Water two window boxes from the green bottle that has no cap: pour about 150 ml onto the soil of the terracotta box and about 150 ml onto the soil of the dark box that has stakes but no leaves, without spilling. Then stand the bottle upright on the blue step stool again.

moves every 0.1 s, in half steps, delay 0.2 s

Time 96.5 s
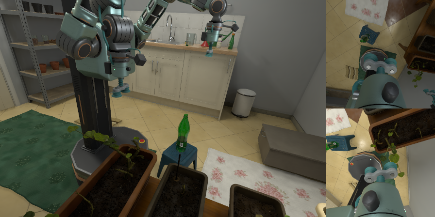C526 R465550377500600501461501408040e451443431 L552523446500600499461499408040e502455506

hold
R507508507504500499500 L502498506
R519522521512502499500 L503496515
R534538537522504500500 L505496526
R549554552531506499500 L508494538
R557562561534508497500 L509492549
R557564563534508494500 L510490558
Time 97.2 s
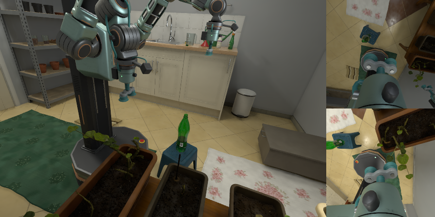C526 R470556383500599512459511409040e454444426 L553523450501600499461499408040e502454508

R555564564532510493500 L512488564
R553564566531510492500 L511486567
R553564568531512492500 L512488569
R552564567529512490500 L513488566
R552564567528512488500e544574447 L513488566
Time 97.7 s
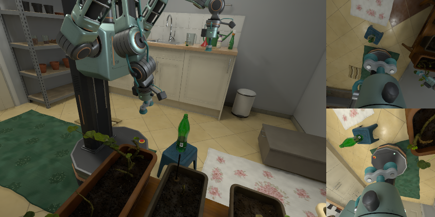C526 R485574400507591541454539421040e463455407 L556520467501600499461499408040e501448520

R548564569527514487500 L513488566
R547564570526514485500 L513488566
R548566572524514482500 L513488566
R545566571523514480500 L513488566
R543564572523516480500 L513488566
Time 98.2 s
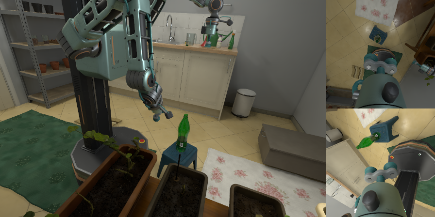C526 R499591419522576561451563439040e474475393 L560516485501600499461499408040e499444532

R542564573520516479500 L512488564
R540564574519516475500 L512488564
R537562574518516473500 L512488564
R535564575517516474500 L512488564
R534564576516516473500 L511490560
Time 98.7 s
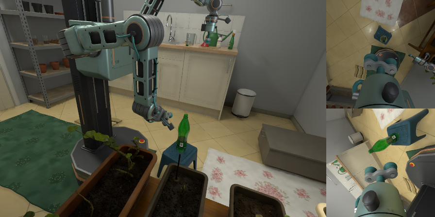C526 R511609439544557569458582460040e482504386 L564513503500600499461499408040e496441541

R534564576516516470500 L508490552
R534564576516516470500 L507492539
R532564577516516470500 L504496528
R532564577517516472500 L504498517
R535564578517518472500
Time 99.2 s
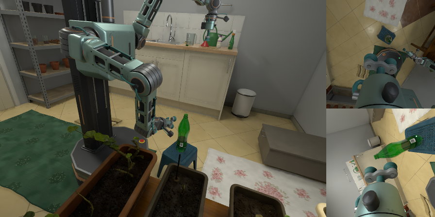C526 R521626460566531569477595479040e484541390 L566511517501600499461499408040e494440547

R532558570517518474500
R527550559516516480500
R523538545513514487500
R517528532509510492500
R509518521507506496500
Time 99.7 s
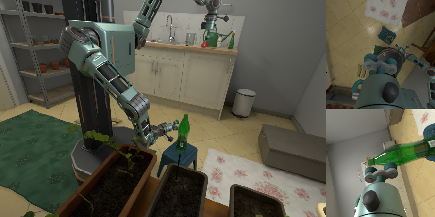C526 R530642478579505561497600496040e473577410 L567511518501600499461500408040e494440547

hold
hold
hold
R500504500 L500502500
R500512500e504512502 L500512500e502516503
R500526500e504526499 L500526500e502532503
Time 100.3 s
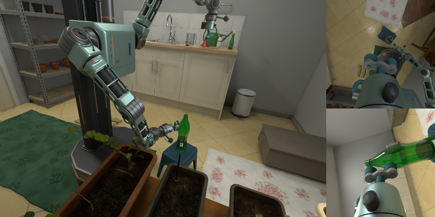C526 R531645482581500558500600500040e466586418 L567511518501600499461500408040e494440547

R501538502e502538499 L500538500e501540502
R500546500e494546506 L500548500e501542502
R500550500e491550508 L498550501e504542502
R500544500e496546505 L498544501e501542502
R500538500e500540500 L500538500e500540500
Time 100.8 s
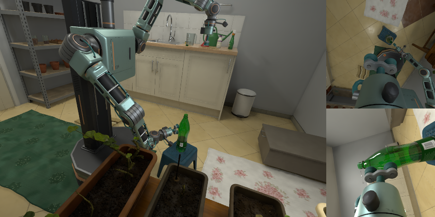C526 R532653482581500558500600500040e466594419 L567519518501600499461500408040e495448548

R500540500e500540500 L500538500e500540500
R500542500e500542500 L500540500e500540500
R498540501e500540500 L500540500e499542498
R500538500e502540499 L500540500e499540498
R500538500e502538499 L499538498e499540498
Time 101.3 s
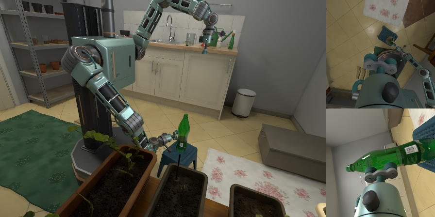C526 R532664482581500558500600500040e465606420 L566530518501600499461500408040e495459548

R500538500e502538499 L500538500e500540500
R500540500e500540500 L500540500e500540500
R500538500e502538499 L500538500e500540500
R500536500e503536498 L500536500e499540498
R500528500e510530493 L500528500e496538498
